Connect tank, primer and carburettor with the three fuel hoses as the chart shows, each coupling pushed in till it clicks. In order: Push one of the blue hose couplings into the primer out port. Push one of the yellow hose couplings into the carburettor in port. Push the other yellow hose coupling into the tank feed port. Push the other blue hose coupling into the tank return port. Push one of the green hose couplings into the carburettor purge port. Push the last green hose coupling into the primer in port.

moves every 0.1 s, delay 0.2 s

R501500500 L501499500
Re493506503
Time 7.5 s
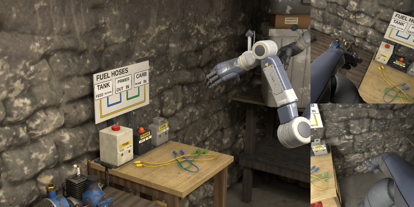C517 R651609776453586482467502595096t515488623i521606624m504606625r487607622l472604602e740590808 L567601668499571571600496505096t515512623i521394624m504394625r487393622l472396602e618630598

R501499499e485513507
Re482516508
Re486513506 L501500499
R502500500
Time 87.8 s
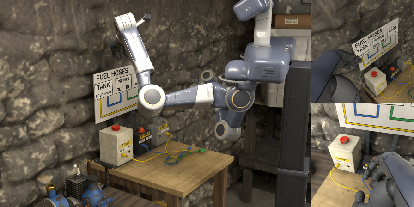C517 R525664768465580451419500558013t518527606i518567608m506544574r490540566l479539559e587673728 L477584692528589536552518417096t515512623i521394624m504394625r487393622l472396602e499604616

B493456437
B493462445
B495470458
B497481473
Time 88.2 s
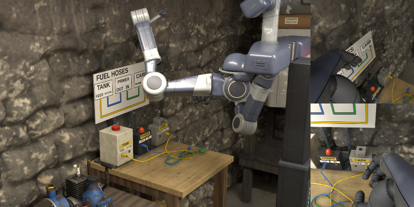C517 R559665802455579458432501573013t518527606i518567608m506544574r490540566l479539559e611673748 L498584738534590529535517408096t515512623i521394624m504394625r487393622l472396602e502604655

B499492488
B501494488
B504487476
B505477459
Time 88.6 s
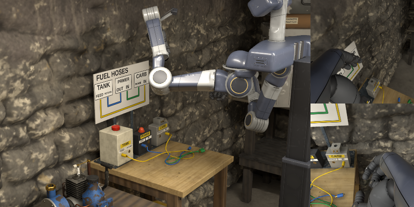C517 R581664817450579463441500580013t518527606i518567608m506544574r490540566l479539559e623673755 L513584760536590525524517404096t515512623i521394624m504394625r487393622l472396602e506604673

B506469445
B507464436
B507462433
B506463435
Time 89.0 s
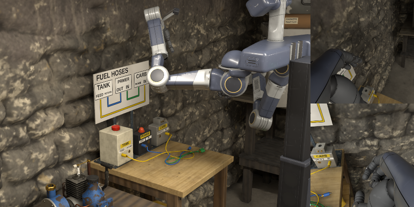C517 R597664828448579469450500586013t518527606i518567608m506544574r490540566l479539559e634673764 L523584778540589522514518403096t515512623i521394624m504394625r487393622l472396602e509604696

B505468442
B504475453
B503483468
B502492485
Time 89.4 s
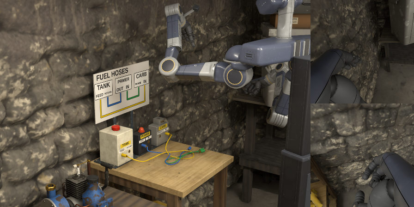C517 R635665847442579480468500595013t518527606i518567608m506544574r490540566l479539559e656673775 L553584813543590513494517402096t515512623i521394624m504394625r487393622l472396602e520604732

hold
hold
hold
hold
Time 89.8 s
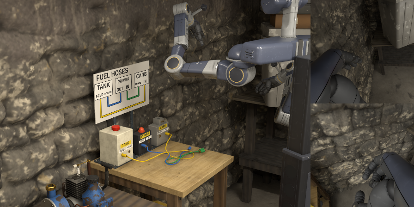C517 R646664850441579483473500596013t518527606i518567608m506544574r490540566l479539559e664673777 L562584821543590510488517402096t515512623i521394624m504394625r487393622l472396602e525604742

hold
hold
hold
hold
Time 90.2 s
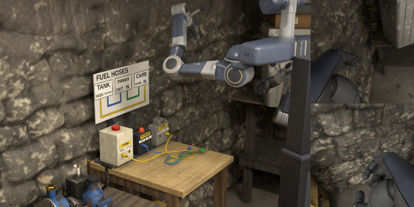C517 R645664849441579483473500596013t518527606i518567608m506544574r490540566l479539559e663673777 L561584820544589511488517402096t515512623i521394624m504394625r487393622l472396602e525604742

hold
hold
Li499500500m500513500r500505501
Li496500500m500539491r500528499l501515506
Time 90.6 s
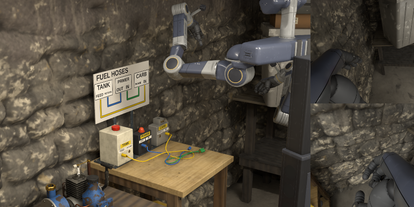C517 R645664849441579483473500596013t518527606i518567608m506544574r490540566l479539559e663673777 L561584821544589511488517402096t515512623i521394624m504394625r487393622l472396602e525604742

Li495500500m501556468r501560478l505546502
Li496500500m502545454r502557452l507562477
Lm502521461r505531448l506545453
Ll503516461
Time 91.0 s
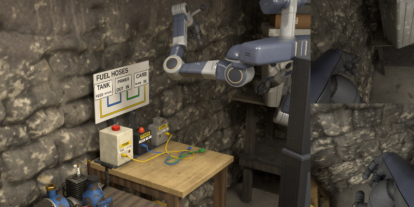C517 R645664849441579483473500596013t518527606i518567608m506544574r490540566l479539559e663673777 L561584821544589511488517402088t515512623i518395624m504424620r487414622l473406607e525604742

Ll500500480
Ll500499495
L500502498499497499500t500494501i499511501l501500497
L498509494498490498500t500488501i499517499
